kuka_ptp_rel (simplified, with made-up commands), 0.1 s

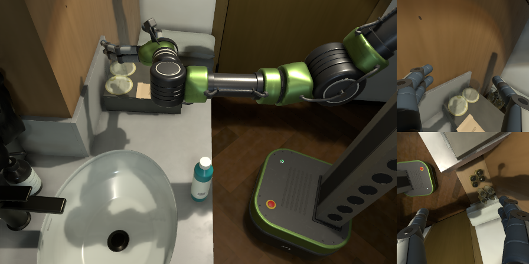R joints -16 73 3 11 -115 17, 682 -33 279, 0 0 -100, 100 0 0, 126, tips 0 -75 146, 12 74 147, -12 74 147. L joints 25 23 68 81 -87 8, 739 302 287, 92 -35 -19, -36 -93 -1, 111, tips 0 65 145, 12 -63 147, -12 -63 147. Torso joints 782. Camera 371 851 764, 16 -58 -80, -93 -37 8

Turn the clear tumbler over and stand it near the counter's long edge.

R: PTP_REL {A1 0.04, A2 -0.66, A3 1.04, A4 0.01, A5 -0.37, A6 0.04}
L: PTP_REL {A1 0.00, A2 0.05, A3 -0.50, A4 0.03, A5 0.07, A6 -0.45}
L: GRIP(110.4)
SET_torso({t1 -9.2})
